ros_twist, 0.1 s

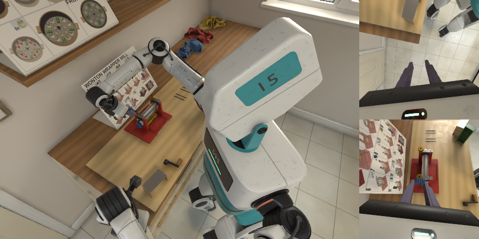R 397 -419 1044, -35 -39 -85, -60 79 -12, 31. L 459 98 1049, 1 0 -100, -88 48 -1, 41. Base. Camera 358 279 1773, -19 -61 -77, -96 29 0

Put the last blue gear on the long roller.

right_twist: {linear: {x: 0.010, y: 0.086, z: -0.083}, angular: {x: 0.20, y: 0.41, z: 0.18}}
right_gripper: {position: 0.021}
left_twist: {linear: {x: 0.000, y: 0.000, z: 0.000}, angular: {x: 0.00, y: 0.00, z: 0.00}}
left_gripper: {position: 0.041}
cmd_vel: {linear: {x: 0.000, y: 0.000}, angular: {z: 0.00}}
